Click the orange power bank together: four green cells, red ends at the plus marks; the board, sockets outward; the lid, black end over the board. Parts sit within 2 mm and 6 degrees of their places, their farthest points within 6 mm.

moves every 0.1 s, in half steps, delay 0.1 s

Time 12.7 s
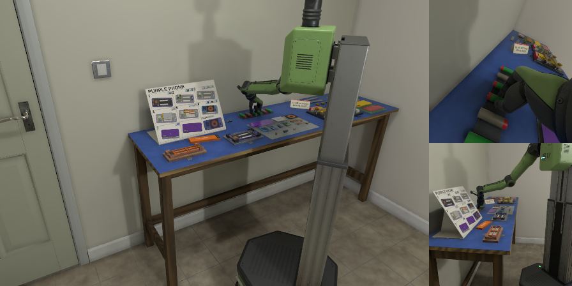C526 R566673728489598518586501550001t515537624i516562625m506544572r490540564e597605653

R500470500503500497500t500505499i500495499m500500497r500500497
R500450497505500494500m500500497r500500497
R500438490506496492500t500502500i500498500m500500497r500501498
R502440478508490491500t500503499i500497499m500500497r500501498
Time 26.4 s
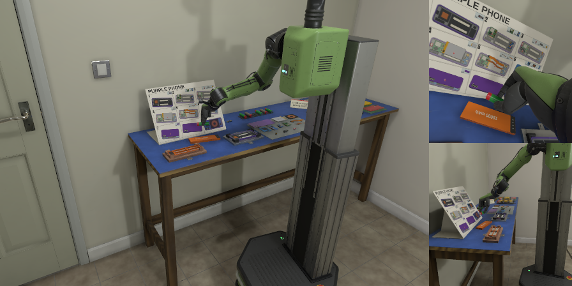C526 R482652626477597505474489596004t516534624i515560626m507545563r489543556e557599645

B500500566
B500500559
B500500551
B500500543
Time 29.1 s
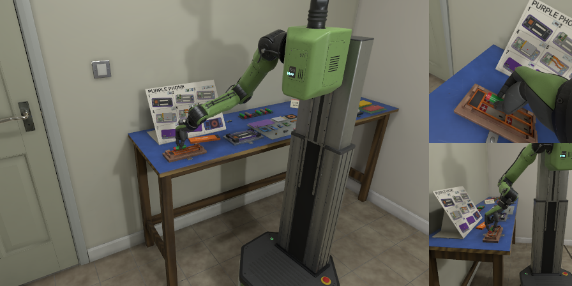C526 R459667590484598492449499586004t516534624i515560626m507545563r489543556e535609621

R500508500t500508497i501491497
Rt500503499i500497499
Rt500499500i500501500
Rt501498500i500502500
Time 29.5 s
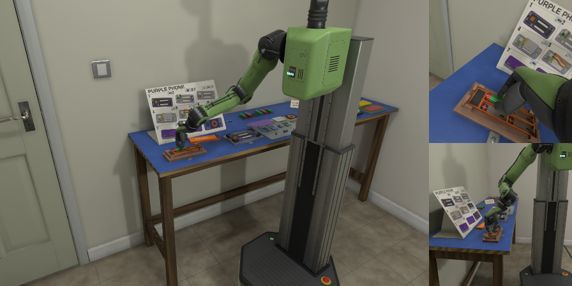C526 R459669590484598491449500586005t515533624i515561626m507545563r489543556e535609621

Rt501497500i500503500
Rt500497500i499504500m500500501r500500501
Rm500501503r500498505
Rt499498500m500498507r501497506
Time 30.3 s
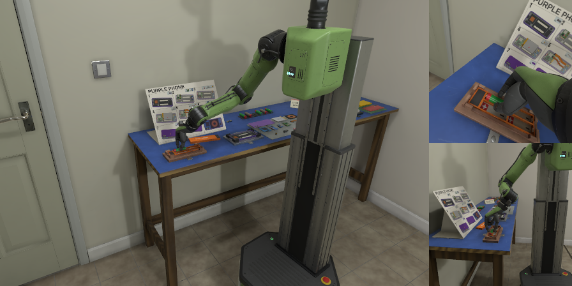C526 R459668590484598491449500586005t515532624i516561626m506543573r490540565e535609621

R505488495502500500500t500503500i500494500
R502494498t500504500
Rt500504500i500496500
Rt500504500i501496499
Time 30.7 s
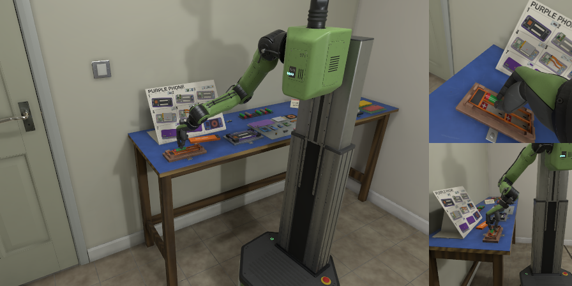C526 R460666589484598491449499586000t515537624i516554626m506543574r490540566e535609621

Rt500504500
Rt500504500i500498500
Rt500502499i500498499
Rt501507498i501492498m500500498r500500498
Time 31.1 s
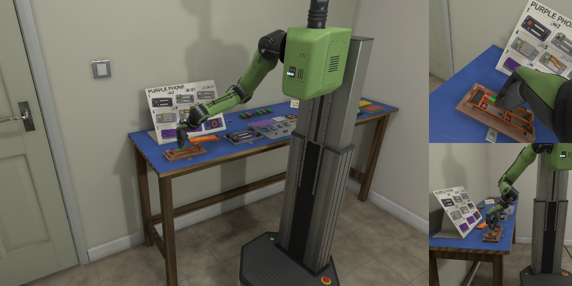C526 R460666589484598491449499586000t515540625i516553626m506543574r490540566e535609621

Rm500500497r500500497
R500498498500500500500t500505499i501495499m500500497
Ri501495498m500500497r500500497
Rm500500497r500500497
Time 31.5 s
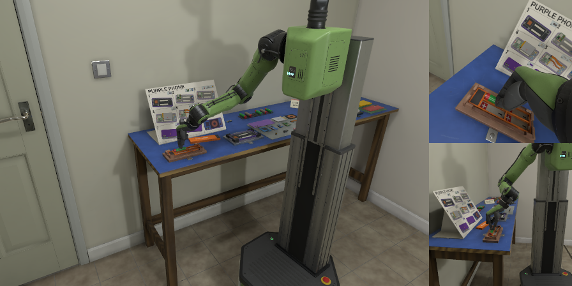C526 R460665589484598491449499586000t515540625i517551625m506543571r490540563e535609621

Rr500501498
hold
Rr500501499
R500502500
R500506500
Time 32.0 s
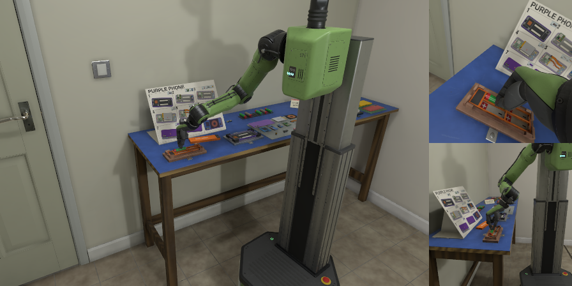C526 R460665589484598491449499586000t515540625i517551625m506543569r490542561e535609621

R500510502i501496499
R500514502498500500500t501504498
R500516502
R500520502498500498500
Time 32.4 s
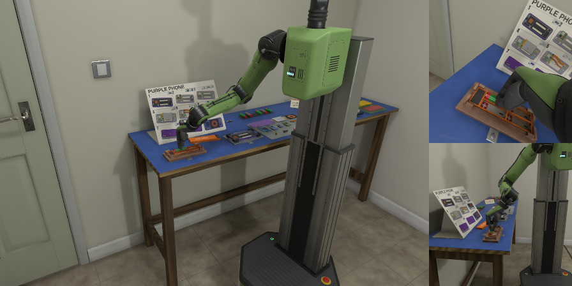C526 R460667589484598490449500586000t515540624i517551625m506543569r490542560e535609621

R497524504498500498500
R497526504
R497528504t500504498
Ri500498499
hold
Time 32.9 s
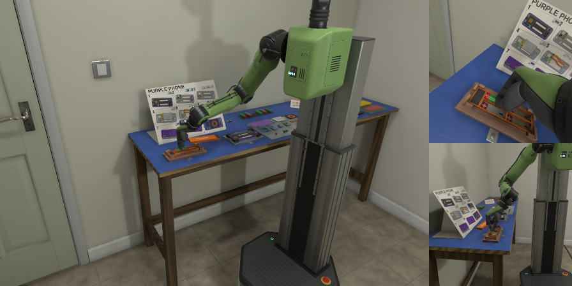C526 R460667589484598490449500586000t515539624i517549625m506543569r490542560e535609621

Ri500499499
R500528502
R500530502
R500532502t500504499i501499500
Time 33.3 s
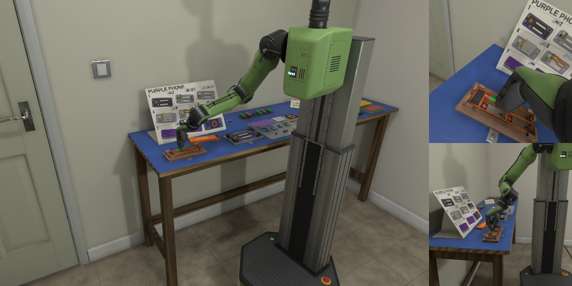C526 R460667589484598490449500586000t515539624i517550625m506543569r490542560e535609621

hold
R500534502
R498534502497500495500
hold
hold
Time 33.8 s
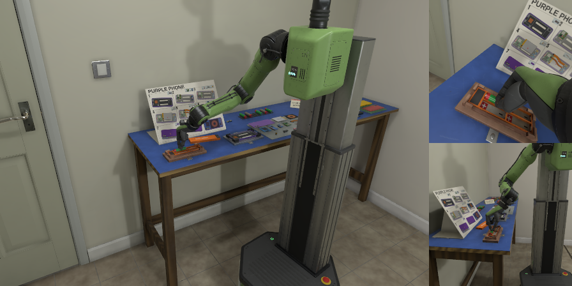C526 R460667589483598490449500586000t515538624i518550625m506543569r490542560e535609621

R498524502499502496500
R498510502500502498500t500504499
R498486502502502500500
R498462502506500503500t500503499i501500500
R500446500507500505500t500498500i500505501m500500501r500499502
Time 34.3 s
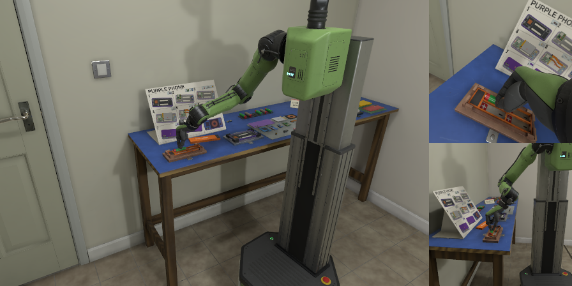C526 R459664589483598492449498586000t515539624i518551625m506543569r490542560e534608622

R506448499505502505500t500488500i499514501m500500504r500499504
R504466499504502503500t500482500i498520500m500500505r500499505
Ri497517500r500499504
Ri498510500
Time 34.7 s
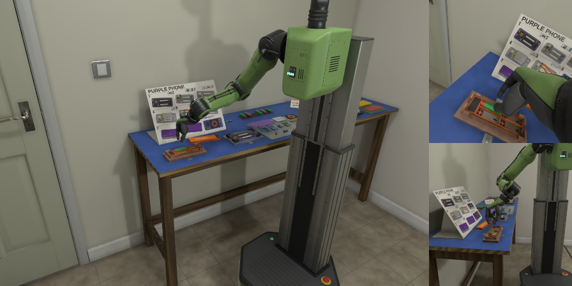C526 R460657590481598496450494587013t515527624i517566626m506543573r490540565e533606624

Rt500498500m500500501
hold
B496500493
B489500481
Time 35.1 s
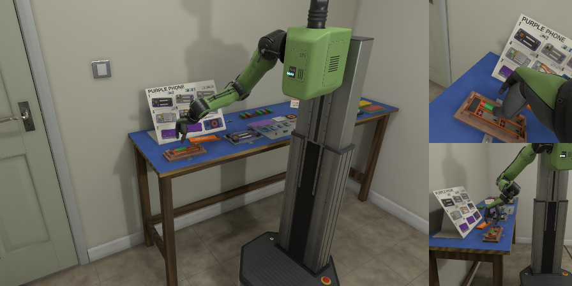C526 R460657590481598496451494587021t515522624i515572626m506543574r490540566e533606624

R502500502t500501501 B481501466
B474501453
R505498507 B467502442
Rt500501500 B462502433
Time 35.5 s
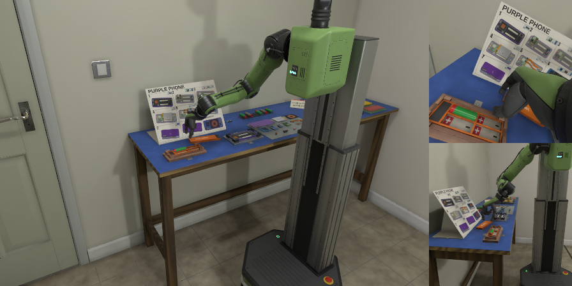C526 R472657609481598498460494591020t515523625i515572626m506543574r490540566e545606633

B458503426
B456503423
R504500502 B455503421
B457503423
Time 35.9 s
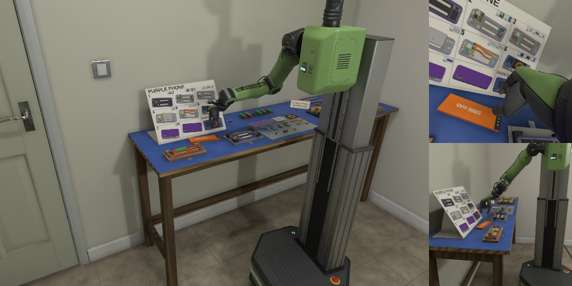C526 R502657644480598502480494598019t515524625i515572626m506543574r490540566e578606651

R500498498500500500500 B459503426
B463503434
B468502444
B474502455
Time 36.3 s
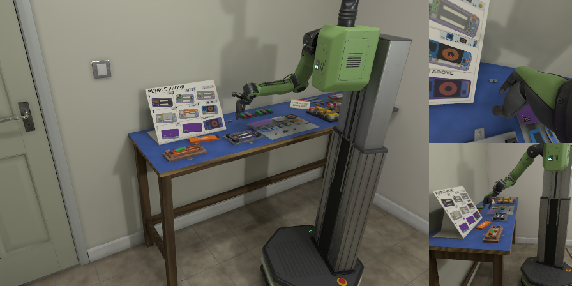C526 R538657670481598506500494600019t515524625i515572626m506543574r490540566e615605663

B481501468
B489501482
R495500498 B497501490
B500501482
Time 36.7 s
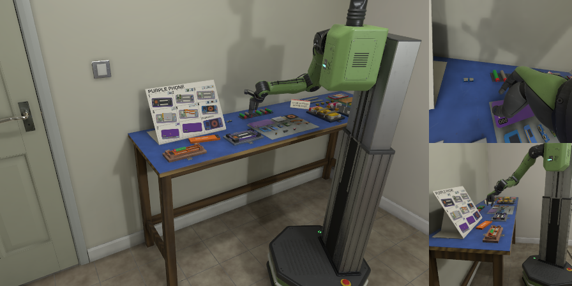C526 R554657679481598507508494599019t515524625i515573626m506543574r490540566e633605665

B501501465
B500501453
R508500502 B500501455
B500501469
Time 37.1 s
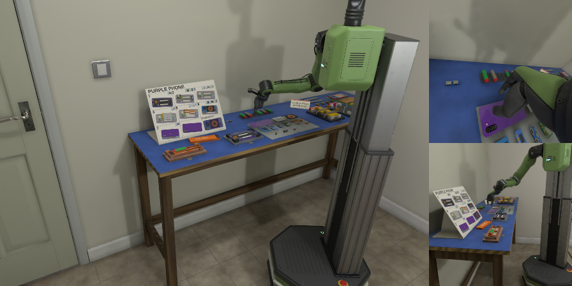C526 R565657687483598509518494598019t515524625i515573626m506543574r490540566e641606666

R499500498
R493498497
hold
hold
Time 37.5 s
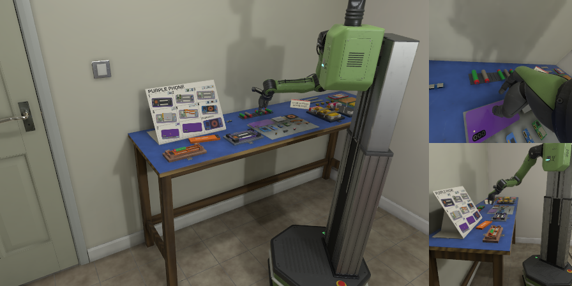C526 R569657690483598510522494597019t515524625i515573626m506543574r490540566e647606666

hold
R500500500
hold
hold
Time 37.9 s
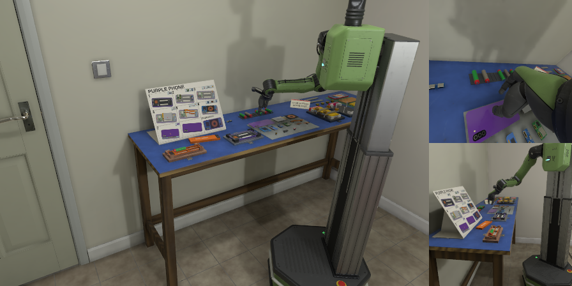C526 R569657690483598510521494598019t515524625i515573626m506543574r490540566e646606666

hold
hold
R503500512501510502500 B500500500
R508498526505520504500
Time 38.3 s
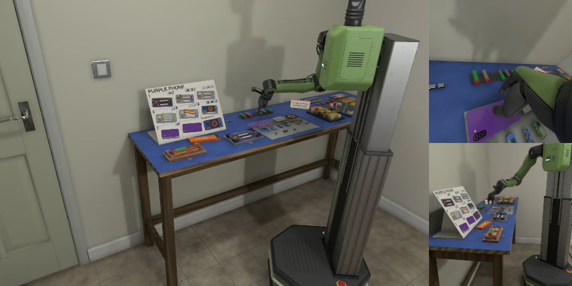C526 R569657690483598510524494597019t515524625i515573626m506543574r490540566e646606666

R511498538506528506500
R513496544509532506500
R517496547509534506500
R518496546509536506500
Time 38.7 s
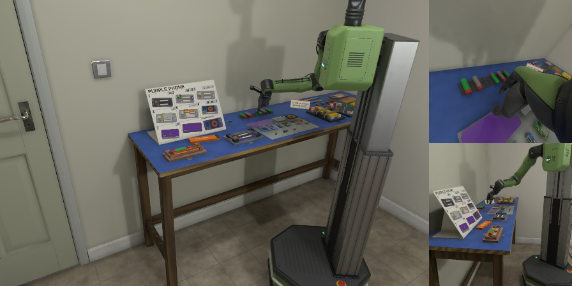C526 R571656698482597518541491591019t515524625i515573626m506543574r490540566e644605667

R520498544510536508500
R520496544510536508500
R522496541512534507500
R522496541512534507500
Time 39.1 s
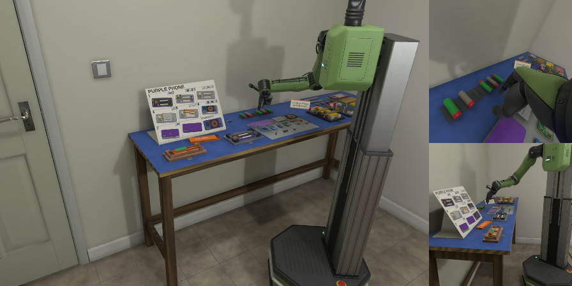C526 R576656708483594530566488574019t515524625i515573626m506543574r490540566e640604669

R524498539512534507500
R524496537512534507500
R522496529512530507500
R518496524509522506500
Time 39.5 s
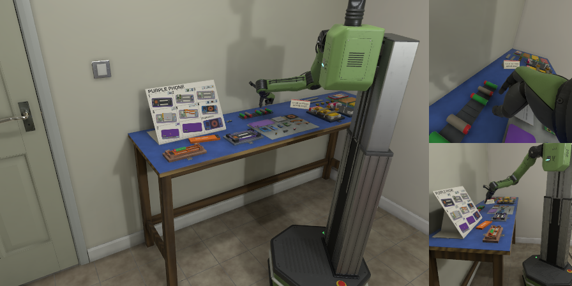C526 R580655716487591540580486558019t515524625i515573626m506543574r490540566e638604669

R512498514505512504500
hold
R500500500500502500500
hold
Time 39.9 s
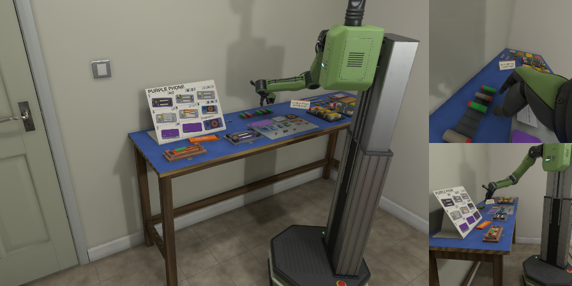C526 R582655718488589545585486551019t515524625i515573626m506543574r490540566e637603670

hold
hold
R492510517498500501500
R483524535498500504500
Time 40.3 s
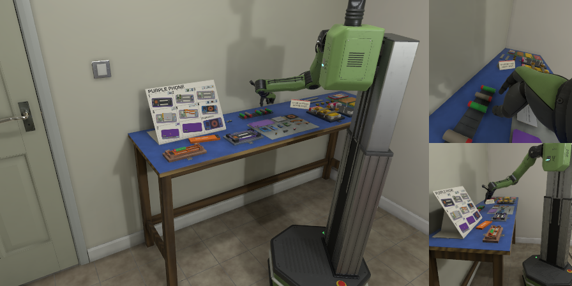C526 R581656719488589544585486551019t515524625i515573626m506543574r490540566e636604669

R477534552494502506500
R476540554493502507500
R479540548494500509500
R486538536496500508500
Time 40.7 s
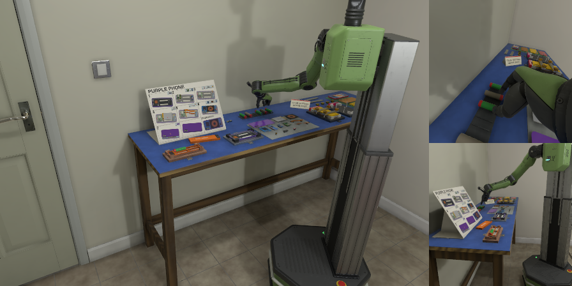C526 R577663729485590541586492550019t515524625i515573626m506543574r490540566e629604669

R493530522497500507500
R496522512498500504500
R498512504
hold
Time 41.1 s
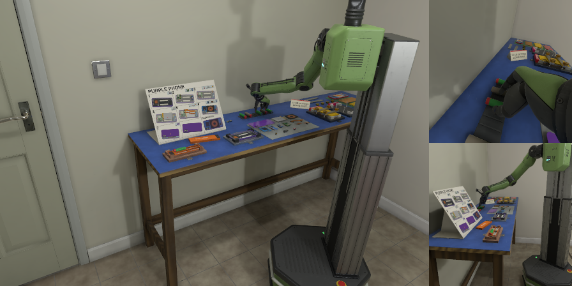C526 R575668733481590538586496550019t515524625i515573626m506543574r490540566e625605668

hold
R500498500500500500500
hold
R500500500
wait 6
R501506502
R501514502499498503500t500504500i499495500
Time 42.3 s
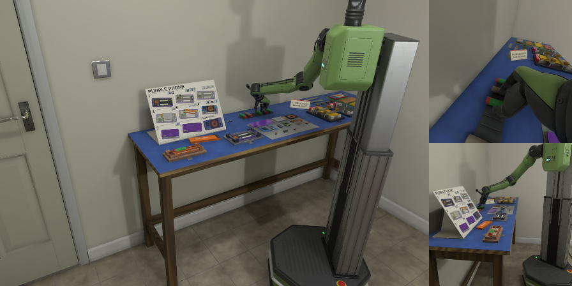C526 R575669733481590538586497550019t515524625i515573626m506543574r490540566e624605668

R501518502t500505500
R502518499499500503500t500505500i500494500
R500514500t500505500i501494500
R500510500498500501500t500504500i501494500
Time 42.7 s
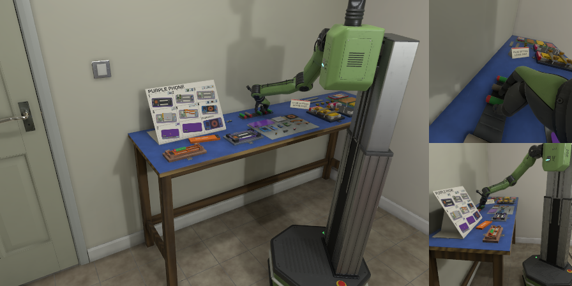C526 R576672733479590538586498551013t515528625i515568626m506543574r490540566e624606667

Rt500504500i500494500
Rt500505500i500494500
Rt500505500i500498500
Rt500502499i501496498
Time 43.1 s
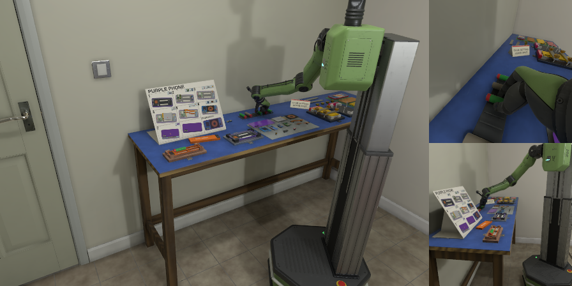C526 R576673733479591537586499551006t515532625i515562627m506543574r490540566e623606667

Rt500505498i501491497m500500499r500501499
Rt501509497i502486496m500500497r500500497
Rt501512496i502487496
Rm500500497r500500497
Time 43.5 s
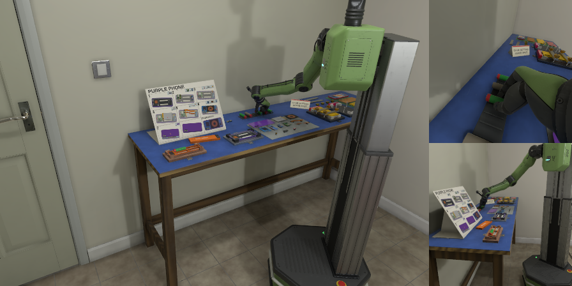C526 R576673733479591537586499551004t515533624i516560626m506543573r490540565e624606667

Rt501512496i502488496m500500497r500500497
Rm500500497r500500497
Ri501487496m500500497r500500497
hold
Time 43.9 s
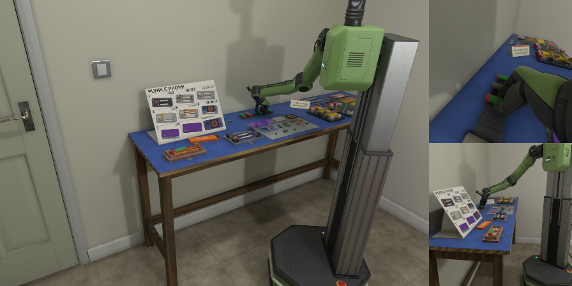C526 R576673733479591537586499551004t515533624i516559626m506544569r490540561e624606667

R499498498i502487496m500500497r500501497
R499488498502500499500
R499472498503500498500
R500454500507500496500m500500497r500501499
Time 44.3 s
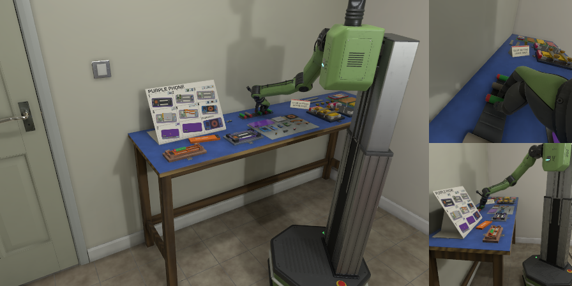C526 R576672733479590538586498551004t515533624i516559626m506544566r490541557e624606667

R501442497508498494500
R500442493508492494500
R499450488509484496500t502512497m500501499r499501499
R499464481508474497500
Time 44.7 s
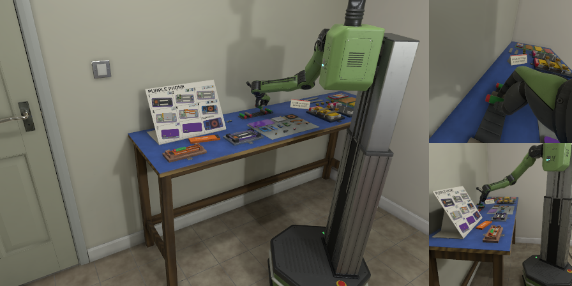C526 R575661732481589542584492554004t515533624i516559626m506544564r490542557e630603671

R501476476506468498500
R501486468506466498500
R503490465503464498500
R501490461502464496500
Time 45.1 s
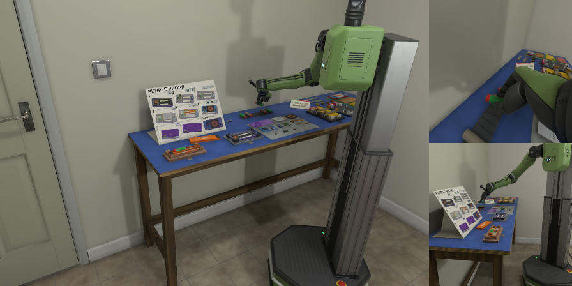C526 R575656728474587542572489568004t515533624i516559626m506545563r489543556e638600673

R500490457501462497500
R502490453499462496500
R504492452498464494500
R503494455497470495500
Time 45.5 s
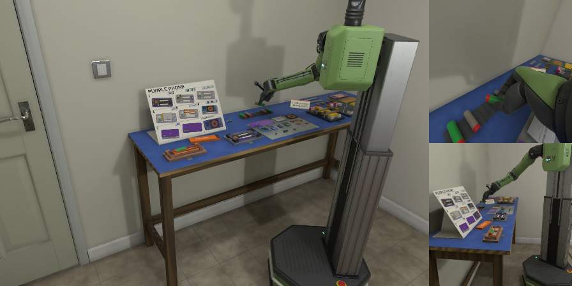C526 R576654718466588534548486586004t515533624i516559626m506545563r489543556e650591677

R502496460498476497500
R501498476498486497500
R501500490499494498500
hold
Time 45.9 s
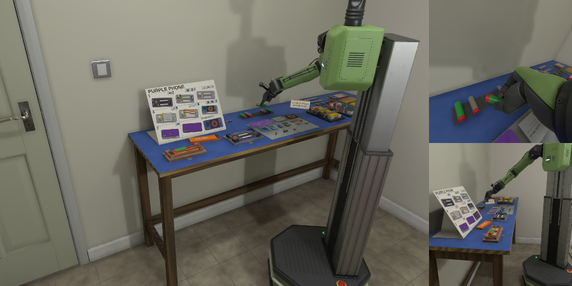C526 R576653711464589527535486592004t515533624i516559626m506545563r489543556e653587679

hold
hold
B500500505
B500500515
B500500527
